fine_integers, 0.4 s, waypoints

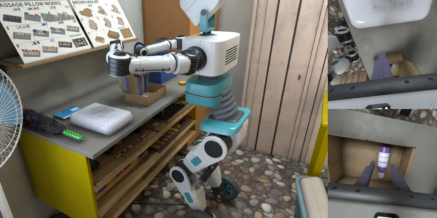R 479 24 64, 0 0 -100, -6 100 0, 50. L 441 218 160, 10 -31 -95, 99 8 8, 0. Base. Camera -455 1198 624, 50 -76 -42, -84 -55 -2
47870,2375,6401,1012,-31394,-16,5019,44132,21810,16011,19388,20768,-2254,0,0,0,0

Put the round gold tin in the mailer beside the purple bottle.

47730,251,11853,881,-31414,-24,5619,44109,21814,15970,19222,20869,-2191,0,7,-1,1
